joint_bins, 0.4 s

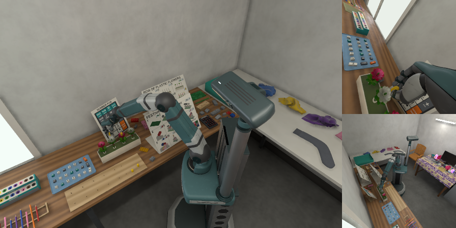R joints 22 28 97 18 0, 640 -215 212, 0 0 -100, 93 -37 0, 8, tips 15 34 124, 24 56 126, 7 58 125. Torso joints 625. Base. Camera 151 690 1192, 6 -75 -66, -100 -6 -3

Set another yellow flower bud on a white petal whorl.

128 131 130 123 128 0 128 128 128 128 128 128 128 128 128 128 128 128 128
